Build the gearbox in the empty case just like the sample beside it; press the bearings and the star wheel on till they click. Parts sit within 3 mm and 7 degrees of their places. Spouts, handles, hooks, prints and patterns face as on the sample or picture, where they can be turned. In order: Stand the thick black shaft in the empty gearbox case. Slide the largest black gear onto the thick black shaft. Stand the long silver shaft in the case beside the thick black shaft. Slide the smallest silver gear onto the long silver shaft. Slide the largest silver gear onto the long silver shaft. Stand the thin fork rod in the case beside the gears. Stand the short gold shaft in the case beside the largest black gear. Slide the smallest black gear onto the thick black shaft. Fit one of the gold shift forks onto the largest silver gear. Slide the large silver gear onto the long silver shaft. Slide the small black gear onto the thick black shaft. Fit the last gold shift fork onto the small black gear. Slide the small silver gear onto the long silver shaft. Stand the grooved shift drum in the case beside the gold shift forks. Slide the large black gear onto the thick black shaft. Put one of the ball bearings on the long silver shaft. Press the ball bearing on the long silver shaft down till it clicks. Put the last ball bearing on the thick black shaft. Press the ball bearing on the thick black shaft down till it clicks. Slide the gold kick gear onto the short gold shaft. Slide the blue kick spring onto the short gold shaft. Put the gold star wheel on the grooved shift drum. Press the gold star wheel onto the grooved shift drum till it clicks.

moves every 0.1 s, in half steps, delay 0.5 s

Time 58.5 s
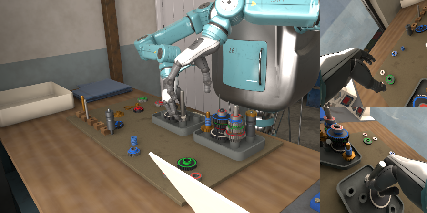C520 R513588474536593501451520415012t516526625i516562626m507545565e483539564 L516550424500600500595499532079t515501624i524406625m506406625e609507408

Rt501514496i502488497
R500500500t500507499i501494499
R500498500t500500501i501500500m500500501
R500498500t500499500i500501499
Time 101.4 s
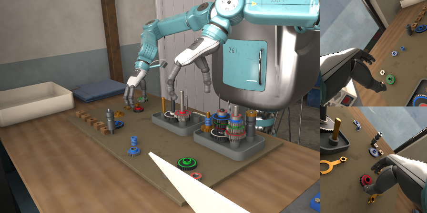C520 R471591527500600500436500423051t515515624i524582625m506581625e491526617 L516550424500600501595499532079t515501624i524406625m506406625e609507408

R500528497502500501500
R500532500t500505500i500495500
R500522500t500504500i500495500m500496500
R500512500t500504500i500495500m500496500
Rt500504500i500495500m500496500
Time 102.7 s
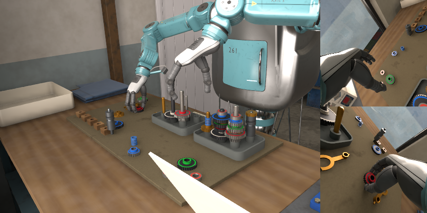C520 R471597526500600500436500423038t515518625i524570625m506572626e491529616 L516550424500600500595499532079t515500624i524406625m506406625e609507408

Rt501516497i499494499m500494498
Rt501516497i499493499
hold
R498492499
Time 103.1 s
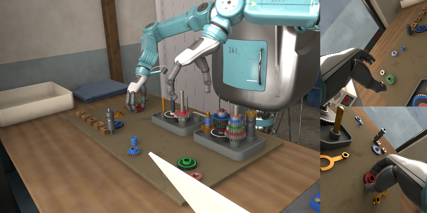C520 R471596526499600500436500423036t515518625i524569625m507569626e491529616 L516550424500600501595499532079t515500624i524406625m506406625e609507408

R500478500m499494498
R505458493t501513498i500494499
R516438482t501511498i500495499m500495499
R531428463
R548428443t501513497i499494498m500494498e472498450
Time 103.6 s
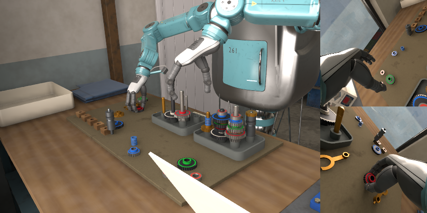C520 R471597527500600500436500423034t515520625i524568625m507569625e491529616 L516550424500600500595499532079t515500624i524406625m506406625e609507408

R558436429t501514497i499493498e465510428
R565442423t501515497m500493497e465516411
R567448423
R566450422m500493498
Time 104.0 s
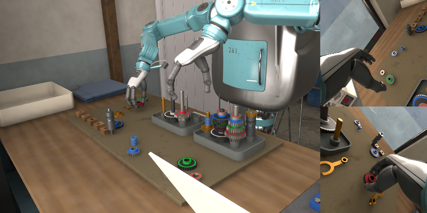C520 R473587524499600500436500423034t515520625i524568626m506570626e489527614 L516550424500600500595499532079t515500624i524406625m506406625e609507408

R567450420
R567450420
R563460425e496492382
R556478432
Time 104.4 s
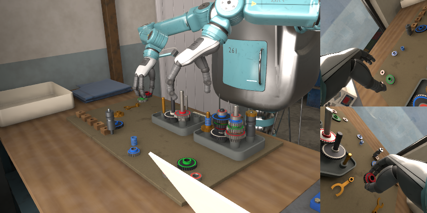C520 R483575512499600500436500423033t515520624i524568625m506569625e484529603 L516550424500600500595499532079t515500624i524406625m506406625e609507408

R542498449
R524514473
R509518491
R500514500
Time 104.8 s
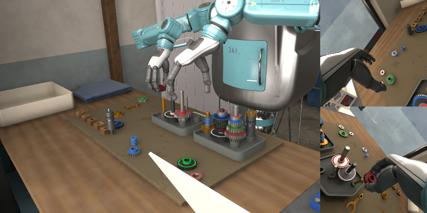C520 R497565495499600500436500423033t515520624i524568625m507569625e480531578 L516550424501600500595499532079t515500624i524406625m506406625e609507408

hold
R500502500
hold
hold
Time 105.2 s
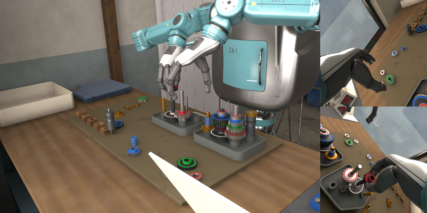C520 R506564484499600501436500423033t515520624i524568625m507569625e481531562 L516550423500600501595499532079t515500624i524406625m506406625e609507408

hold
Rt502515497
hold
hold
R500500500
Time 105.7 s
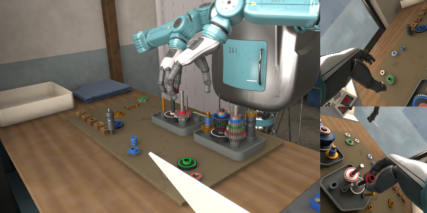C520 R506565484500600500436500423033t515520624i524568625m507569625e481532563 L516550424500600500595499532079t515500624i524406625m506406625e609507408

R500504500
R500508500
R499510502
R500510500
R500510500
hold
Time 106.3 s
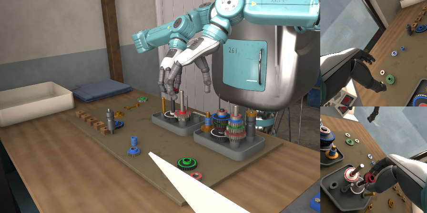C520 R506565484500600500436500423033t515520624i524568625m507569625e481532563 L516550424500600501595499532079t515500624i524406625m506406625e609507408

hold
hold
hold
R500514500
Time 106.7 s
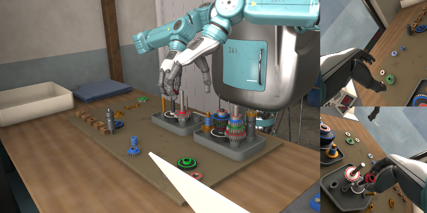C520 R506567484499600500436500423033t515520624i524568625m507569625e481533563 L516550424500600501595499532079t515500624i524406625m506406625e609507408

R500532500
R500548500
R500556500
R502552501e506520509
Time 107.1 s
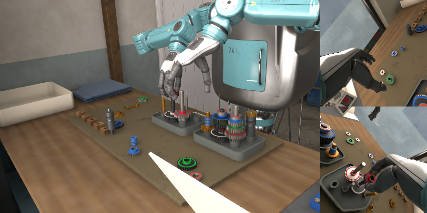C520 R506568484500600500436500423033t516520624i524568625m507569625e482534563 L516550424500600500595499532079t515501624i524406625m506406625e609507408

R502542501
R500528500
R500516500
R500506500
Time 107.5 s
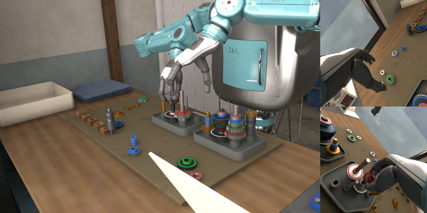C520 R506577484500600500436500423033t516520624i524568625m507569625e483538565 L516550424500600501595499532079t515500624i524406625m506406625e609507408

hold
hold
Rt501507499i499496499m500497499
R500498500t499500500i500499500m500499500
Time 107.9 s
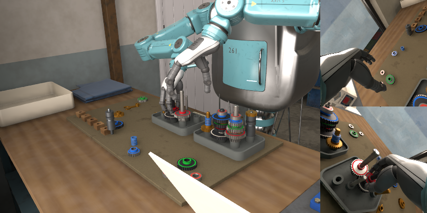C520 R506584485500600500436500423033t516520624i524568625m507569625e484541566 L516550424500600501595499532079t515501624i524406625m506406625e609507408

Rt500499500i500501500m500501500
R500498500t500499500i500502500m500502500
Rt500499500i500503500m500503500
Rt500498500i500503500m500503500
Rt500492500i500510500m500509500
Rt500494500
Rt500497500
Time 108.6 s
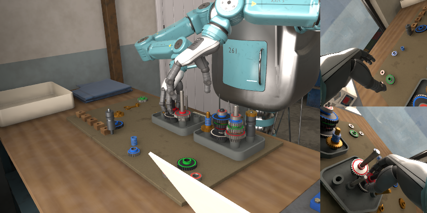C520 R506584485500600500436500423036t515518625i524569626m507570626e484541566 L516550424500600501595499532079t515500624i524406625m506406625e609507408

hold
R500492500t500507500i499495500m500494500
R500476500m500494500
R498454503500498500500t500506500i500495500m500494500
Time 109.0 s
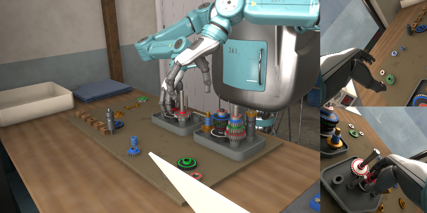C520 R506583485500600500436500423043t515516625i524574626m507575626e484541566 L516550424500600500595499532079t515500624i524406625m506406625e609507408

R492434511500494500500t500505500i500494500m500494500
R480432528500484500500t500504500i500495500
R466448552500472500500t500504500
R457474567501462498500t500503499i500498499m500497499e487458614
